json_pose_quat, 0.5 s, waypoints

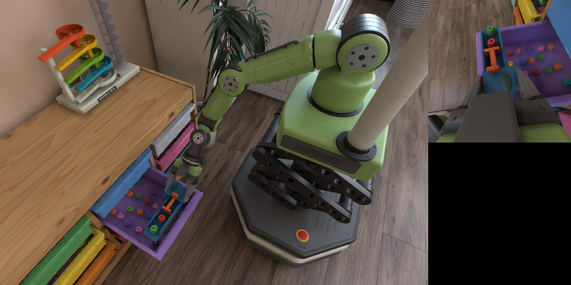R 385 322 369, 4 73 -68, 100 -1 5, 71. Camera 55 633 1181, 31 -56 -77, -87 -49 0
{"arm": {"position": [0.385, 0.322, 0.369], "rotation": [0.267, -0.644, -0.651, -0.300], "gripper": 0.071}}

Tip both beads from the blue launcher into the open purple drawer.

{"arm": {"position": [0.388, 0.336, 0.355], "rotation": [0.204, -0.643, -0.678, -0.293], "gripper": 0.058}}
